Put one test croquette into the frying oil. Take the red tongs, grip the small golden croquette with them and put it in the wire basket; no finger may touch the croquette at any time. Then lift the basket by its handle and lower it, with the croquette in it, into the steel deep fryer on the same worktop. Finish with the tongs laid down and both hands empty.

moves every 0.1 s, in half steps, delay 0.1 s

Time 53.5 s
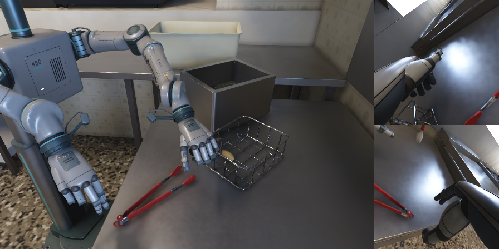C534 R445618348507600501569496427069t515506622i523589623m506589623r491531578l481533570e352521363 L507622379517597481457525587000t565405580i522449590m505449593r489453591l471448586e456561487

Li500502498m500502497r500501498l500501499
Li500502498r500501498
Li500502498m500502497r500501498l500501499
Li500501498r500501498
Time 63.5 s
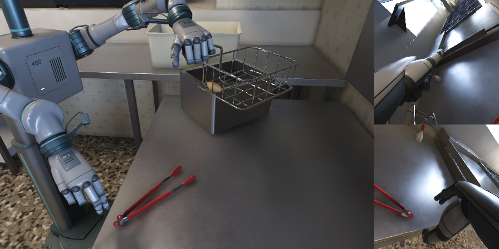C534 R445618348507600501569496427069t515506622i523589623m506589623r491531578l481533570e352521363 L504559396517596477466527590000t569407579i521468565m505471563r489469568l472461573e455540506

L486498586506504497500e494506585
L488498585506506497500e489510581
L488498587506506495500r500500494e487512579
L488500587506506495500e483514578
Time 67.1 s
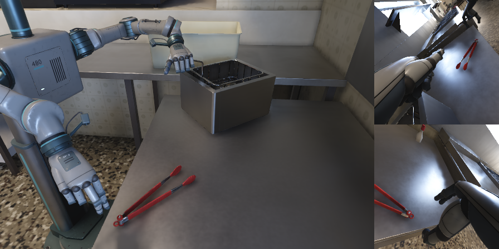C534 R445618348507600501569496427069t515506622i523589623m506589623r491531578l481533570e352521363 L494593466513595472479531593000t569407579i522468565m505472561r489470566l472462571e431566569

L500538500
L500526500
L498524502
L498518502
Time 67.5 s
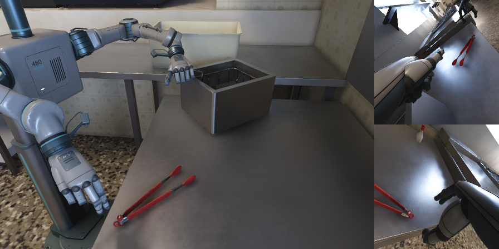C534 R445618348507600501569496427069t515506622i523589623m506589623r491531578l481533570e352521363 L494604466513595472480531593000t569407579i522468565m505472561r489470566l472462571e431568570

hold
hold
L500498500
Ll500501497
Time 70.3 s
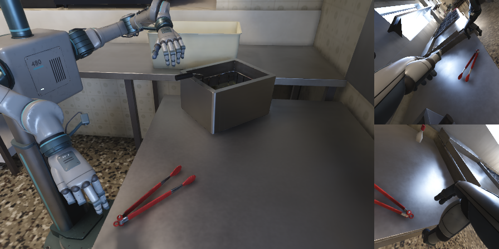C534 R445618348507600501569496427069t515506622i523589623m506589623r491531578l481533570e352521363 L484575459514595472479530593000t564404580i523418609m505414615r487420610l468429596e434562567

L491490495
hold
hold
hold
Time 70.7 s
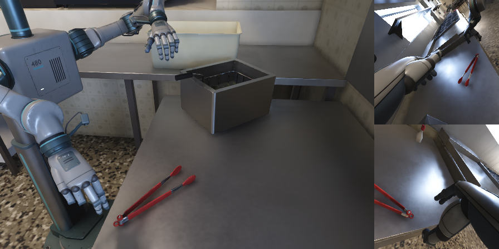C534 R445618348507600501569496427069t515506622i523589623m506589623r491531578l481533570e352521363 L480571456514595472479530593000t564404580i523418609m505414615r487420610l468429596e434560566

hold
hold
hold
hold
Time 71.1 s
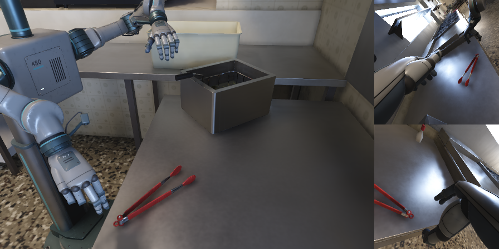C534 R445618348507600501569496427069t515506622i523589623m506589623r491531578l481533570e352521363 L480571456514595472480530593000t564404580i523418609m505414615r487420610l468429596e434560566

hold
hold
hold
hold
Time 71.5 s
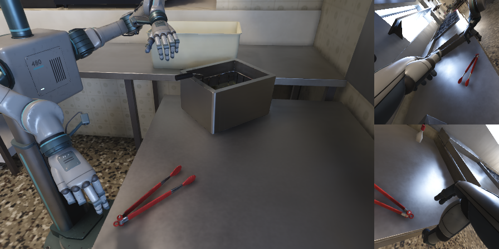C534 R445618348507600501569496427069t515506622i523589623m506589623r491531578l481533570e352521363 L480571457514595472480530593000t564404580i523418609m505414615r487420610l468429596e434560566

hold
hold
hold
hold
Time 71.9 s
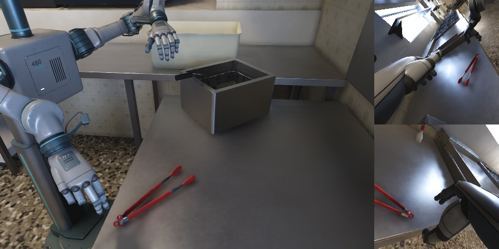C534 R445618348507600501569496427069t515506622i523589623m506589623r491531578l481533570e352521363 L480571457514595472480530593000t564404580i523418609m505414615r487420610l468429596e434560566

hold
hold
hold
hold
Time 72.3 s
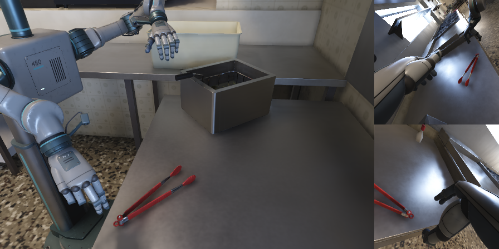C534 R445618348507600501569496427069t515506622i523589623m506589623r491531578l481533570e352521363 L480571457514595472480530593000t564404580i523418609m505414615r487420610l468429596e434560566

done
